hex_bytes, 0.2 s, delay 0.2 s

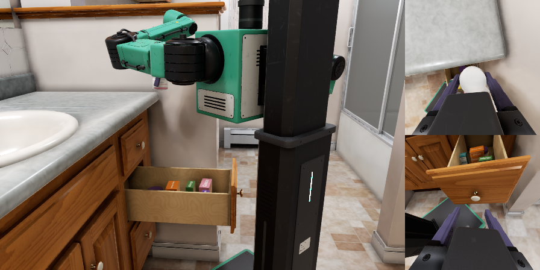R 214 525 1034, -74 66 -9, 11 25 96, 60. L -167 151 1169, -31 94 13, 21 -7 98, 60. Camera 638, 0 30 95, 100 2 0

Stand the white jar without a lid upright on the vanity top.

80080080080080080040E9C16CB8A27767BC8E1538
